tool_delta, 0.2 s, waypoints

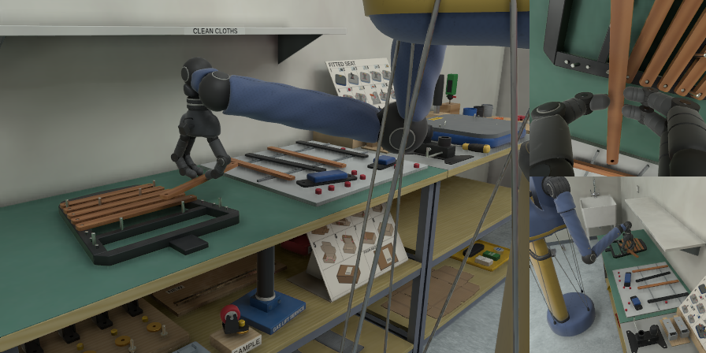R -161 361 1220, 0 100 1, -89 0 46, 18, tips 0 -23 159, 15 18 160, -15 18 160. Base. Camera 1199, 0 28 96, 100 0 0

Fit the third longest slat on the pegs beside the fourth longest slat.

R554511499500501512485t500505498i500496498m500496499 B500500500
